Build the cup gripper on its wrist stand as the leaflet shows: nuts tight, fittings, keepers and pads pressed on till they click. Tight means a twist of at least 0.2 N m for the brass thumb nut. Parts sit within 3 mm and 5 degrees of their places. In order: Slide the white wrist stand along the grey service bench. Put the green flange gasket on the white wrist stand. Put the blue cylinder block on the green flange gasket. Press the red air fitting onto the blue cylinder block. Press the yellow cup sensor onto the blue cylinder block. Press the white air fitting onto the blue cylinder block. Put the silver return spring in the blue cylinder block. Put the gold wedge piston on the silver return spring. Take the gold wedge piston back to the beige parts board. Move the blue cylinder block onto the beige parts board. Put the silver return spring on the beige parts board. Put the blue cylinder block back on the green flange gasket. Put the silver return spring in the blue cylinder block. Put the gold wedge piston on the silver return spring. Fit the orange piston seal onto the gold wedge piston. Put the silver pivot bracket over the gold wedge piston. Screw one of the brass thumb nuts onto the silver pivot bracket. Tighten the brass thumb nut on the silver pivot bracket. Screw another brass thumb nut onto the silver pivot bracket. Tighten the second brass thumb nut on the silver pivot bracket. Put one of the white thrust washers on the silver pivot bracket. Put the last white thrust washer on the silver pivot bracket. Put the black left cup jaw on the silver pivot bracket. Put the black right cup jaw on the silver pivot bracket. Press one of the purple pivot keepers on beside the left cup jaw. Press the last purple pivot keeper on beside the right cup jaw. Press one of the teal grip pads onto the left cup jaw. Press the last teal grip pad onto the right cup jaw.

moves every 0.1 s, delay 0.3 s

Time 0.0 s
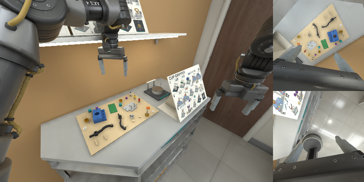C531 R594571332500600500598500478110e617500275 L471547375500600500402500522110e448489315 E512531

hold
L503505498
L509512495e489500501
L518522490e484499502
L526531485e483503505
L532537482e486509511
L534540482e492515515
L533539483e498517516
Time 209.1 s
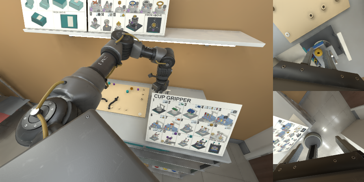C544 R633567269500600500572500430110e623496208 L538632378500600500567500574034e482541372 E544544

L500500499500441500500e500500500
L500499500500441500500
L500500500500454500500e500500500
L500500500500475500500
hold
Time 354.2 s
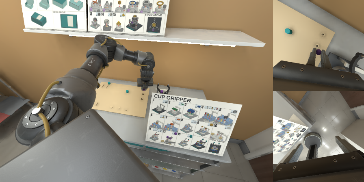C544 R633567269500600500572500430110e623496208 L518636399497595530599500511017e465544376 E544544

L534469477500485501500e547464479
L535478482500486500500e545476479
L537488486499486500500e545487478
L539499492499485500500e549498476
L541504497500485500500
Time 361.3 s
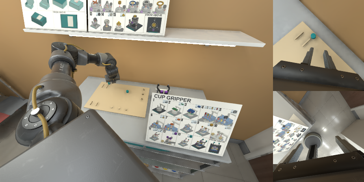C544 R633567269500600500572500430110e623496209 L445643432482587546594501535034e415552368 E544544

L494502508
L498500504
L500500501
hold
hold
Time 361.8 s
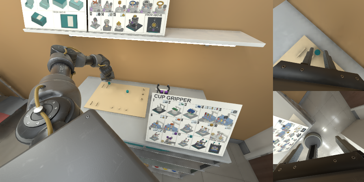C544 R633567269500600500572500430110e623496208 L434647443484585550595500531034e413554367 E544544

hold
L500506499
L500512499
L500516500
L500515500
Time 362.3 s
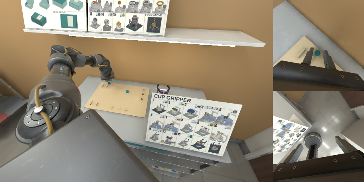C544 R633567269500600500572500430110e623496208 L434647443484585550595500531034e413555367 E544544

L500512500
L500507499
hold
hold
L500500500500500500466
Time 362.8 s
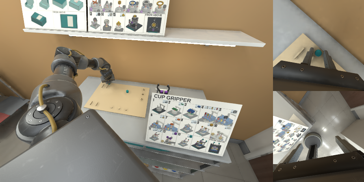C544 R633567269500600500572500430110e623496208 L434654443483585550595500531034e415557368 E544544

hold
hold
hold
hold
hold
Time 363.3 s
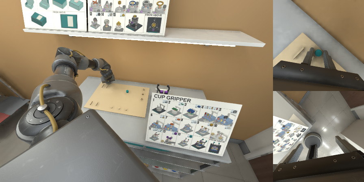C544 R633567269500600500572500430110e623496208 L434654443484585550595500531026e416557369 E544544

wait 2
L503491498
L507483494500501500500
L519481487500504500500
L531484479500507500500
L542486473500509500500
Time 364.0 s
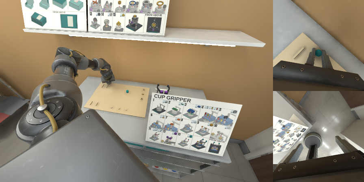C544 R633567269500600500572500430110e623496208 L435652443484585550595500531021e414556368 E544544

L547487470500510500500
L549487469500510500500
L550487469499510500500
L551487470499510500500
L552487471499510500500e526491512
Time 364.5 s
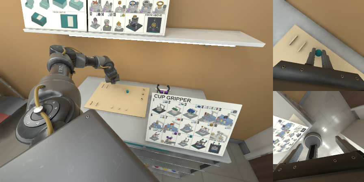C544 R633567269500600500572500430110e623496209 L450645432490585552598500520021e413554367 E544544

L552487472500510500500e530489512
L552487473500510500500
L553487475500510500500
L554487476499510500500
L555486478500511500500
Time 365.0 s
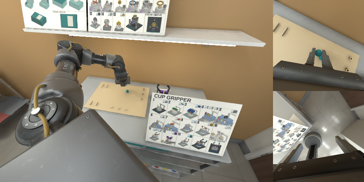C544 R633567269500600500572500430110e623496209 L476638417499585553600500502021e423550371 E544544

L556486480500511500500e547489508
L557487484500510500500
L558487488500510500500
L558487494500510500500
L558486501500511500500
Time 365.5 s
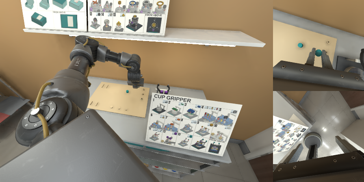C544 R633567269500600500572500430110e623496208 L503631405509585552599500483021e443546376 E544544

L554488511500510500500
L548490518500509499500e529494496
L537493519500508499500e522497497
L525496515500506499500
L512501509
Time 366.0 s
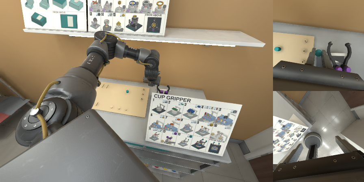C544 R633567269500600500572500430110e623496209 L535624404518585549594501465021e468542376 E544544

L505505504
L501504502500501500500
hold
hold
hold
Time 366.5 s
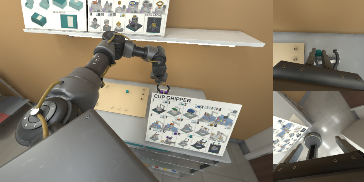C544 R633567269500600500572500430110e623496208 L545624409522585547591500458021e473543375 E544544

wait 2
L500501500
L500502500
L500503500
L500503500
L500504499
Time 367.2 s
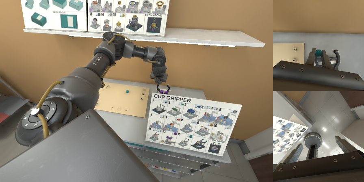C544 R633567269500600500572500430110e623496209 L545625410522585547591500458021e472543375 E544544

L500504499
L500503500
L499503500
L498504500
L498504500
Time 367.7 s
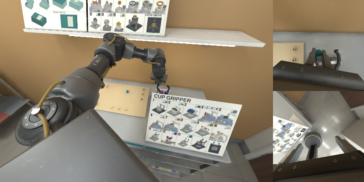C544 R633567269500600500572500430110e623496209 L545627410522585547591500458021e473544375 E544544

L499504500
L500503500
L500503500
L500503499
hold
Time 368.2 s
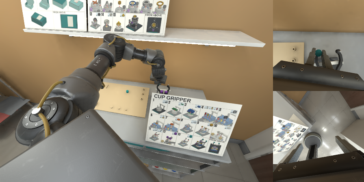C544 R633567269500600500572500430110e623496208 L544629410522585547591500458021e472545375 E544544

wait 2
L500500500
L500499500
L500498500
L500498500
hold
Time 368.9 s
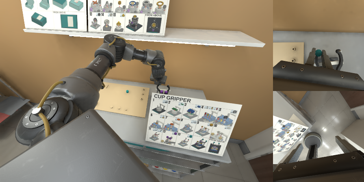C544 R633567269500600500572500430110e623496209 L544629410522585547591500458021e472546375 E544544

hold
hold
L500499500500500500514
L500499500500500500510
hold
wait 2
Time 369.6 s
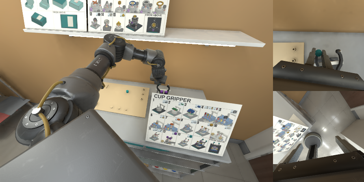C544 R633567269500600500572500430110e623496208 L544629410522585548591500458021e472545375 E544544

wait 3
L500492498
L499484497
L497481495
L492485494
L481493492500498500500
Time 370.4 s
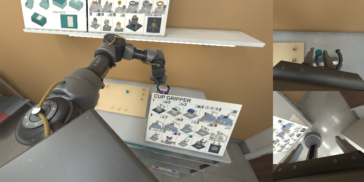C544 R633567269500600500572500430110e623496208 L544628409522585547591500458031e472545375 E544544

L469503491500497500500
L459514493500496500500
L454523497499495500500e466509503
L451528501499494500500
L452528504500494500500
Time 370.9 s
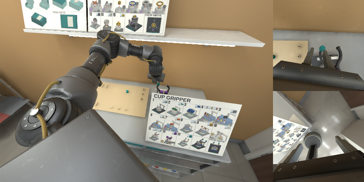C544 R633567269500600500572500430110e623496209 L535623406521585548592500460031e461542376 E544544

L451525506500495500500
L449521508500495501503
L447518510500495500500
L447516511500495500500
L448515511500495500500
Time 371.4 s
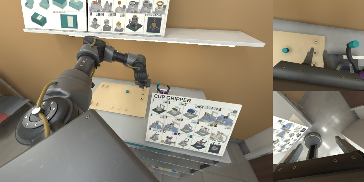C544 R633567269500600500572500430110e623496208 L510636407516585550595500469031e441549376 E544544

L454513510500495500500e464505489
L465511508500496500500e475503490
L476508505500497500500e482503494
L487507502e491503496
L494506501
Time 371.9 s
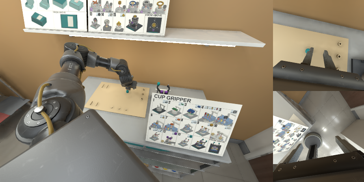C544 R633567269500600500572500430110e623496208 L485644413511585551598500478034e422553371 E544544

hold
hold
hold
L500506500
L500513500
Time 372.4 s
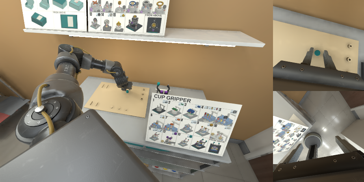C544 R633567269500600500572500430110e623496209 L480647414511585551598500480034e420554370 E544544

L499517499
L500515500
L500511500
L500507500
L500503499
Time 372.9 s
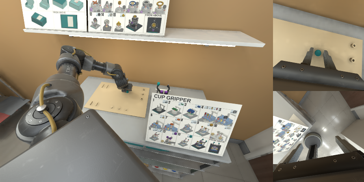C544 R633567269500600500572500430110e623496208 L480653414511585551598500480034e421557371 E544544

hold
hold
L500500500501500500466
hold
L500500500500500500500
hold
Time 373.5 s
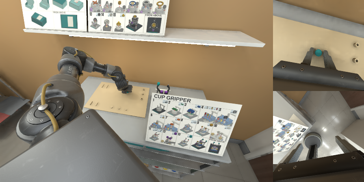C544 R633567269500600500572500430110e623496209 L480654414511585551598500480034e422558371 E544544

L500499500
hold
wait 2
L502490498
L507481496
L519476490
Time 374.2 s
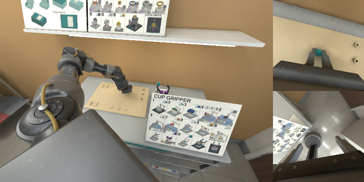C544 R633567269500600500572500430110e623496208 L480654414511585551598500480021e421558371 E544544

L531476483e525488510
L541476479500499501500e541486514
L546475477e549485513
L549475477e554485511
L549474479500499500500e554483507
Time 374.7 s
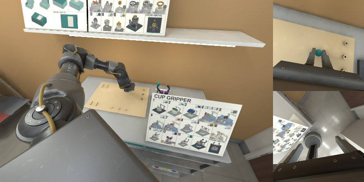C544 R633567269500600500572500430110e623496209 L487646410511585551598499480021e426554372 E544544

L548475480e555483504
L549474482e558477500
L551474485e560471495
L551474488e559467490
L553476492500499500500e555472487
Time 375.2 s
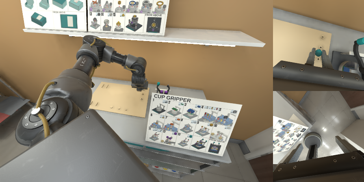C544 R633567269500600500572500430110e623496209 L510633399510585552598500481021e451546377 E544544

L554480497e552481485
L554490504
L554499512500500500500
L549507521
L543508526
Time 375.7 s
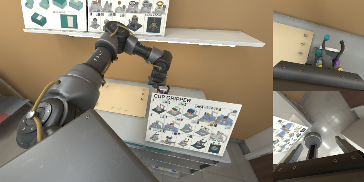C544 R633567269500600500572500430110e623496209 L537621394509585552598500482021e480533372 E544544

L531506525
L519504520501500499500
L509504512
L503506506
L500504502500500500500
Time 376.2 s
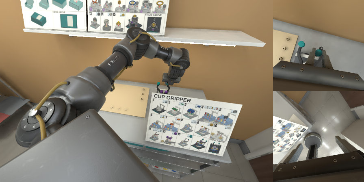C544 R633567269500600500572500430110e623496208 L561622404509585551598500483021e500539364 E544544

hold
hold
L500500500
hold
hold
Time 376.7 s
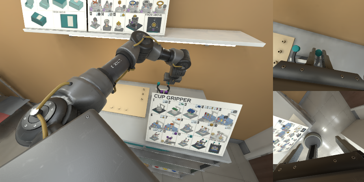C544 R633567269500600500572500430110e623496209 L563624406509585552599500483021e502540364 E544544

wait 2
L500501500
L500502500
L500503500
L500504500
L500504500
L500504500
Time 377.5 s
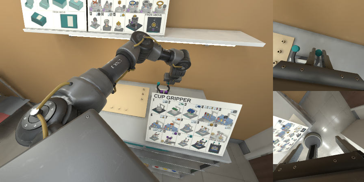C544 R633567269500600500572500430110e623496209 L563625407509585552599500483021e502541364 E544544

L500503500
L500503500
L500503500
L500504500
L500504500
